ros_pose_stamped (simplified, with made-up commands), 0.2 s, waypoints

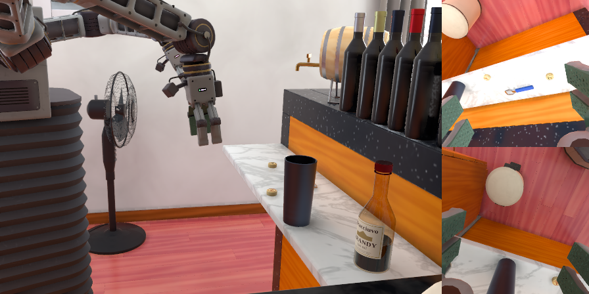R 379 -564 1047, 10 -9 -99, 32 94 -5, 112. L 578 -123 1096, 31 -42 -85, 49 84 -24, 112. Camera -88 -1406 1290, 50 83 -26, 86 -51 2
right_pose: {position: {x: 0.3787, y: -0.5641, z: 1.0469}, orientation: {x: 0.162, y: 0.985, z: -0.035, w: 0.055}}
right_gripper: {position: 0.1119}
left_pose: {position: {x: 0.5778, y: -0.1226, z: 1.0959}, orientation: {x: 0.224, y: 0.935, z: -0.177, w: 0.209}}
left_gripper: {position: 0.1120}

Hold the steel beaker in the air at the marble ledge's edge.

right_pose: {position: {x: 0.4220, y: -0.5792, z: 1.0228}, orientation: {x: 0.197, y: 0.977, z: -0.037, w: 0.073}}
left_pose: {position: {x: 0.5934, y: -0.1447, z: 1.0640}, orientation: {x: 0.264, y: 0.905, z: -0.203, w: 0.266}}
